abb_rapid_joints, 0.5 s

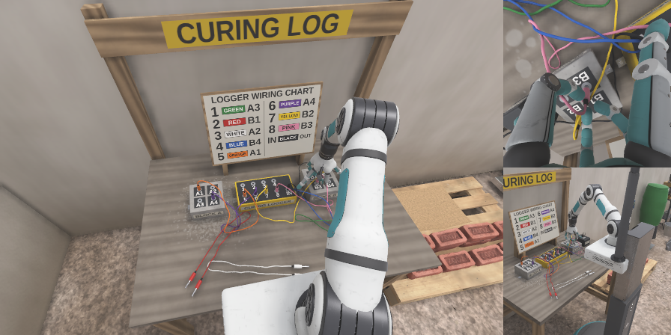R joints 24 57 83 0 39 -27, 618 -243 120, 0 -1 -100, 100 6 0, 22, tips 0 -19 133, 109 -36 133, 11 15 133, -11 15 133, -110 -36 132. Torso joints 884. Base. Camera 19 171 976, 63 -11 -76, -18 -98 0
MoveAbsJ [23.5,57.2,83.2,-0.3,39.2,-27.0], vmax, fine, tool0;
g_MoveTo 21.9;
Set_thumb [0.0,-19.1,132.8];
Set_index [109.0,-35.6,132.7];
Set_middle [11.2,15.3,132.9];
Set_ring [-11.3,15.0,132.7];
Set_little [-110.2,-36.1,131.5];
Set_torso [883.7];
Set_base [0.0,0.0,0.0];

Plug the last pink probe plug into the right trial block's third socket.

MoveAbsJ [23.6,57.0,82.9,-0.1,40.0,-27.3], vmax, fine, tool0;
g_MoveTo 14.7;
Set_thumb [0.0,-14.0,132.9];
Set_index [113.2,-36.7,128.7];
Set_middle [8.3,11.4,132.7];
Set_ring [-8.3,12.2,133.1];
Set_little [-112.4,-36.9,129.3];
Set_base [-0.1,-0.1,0.0];
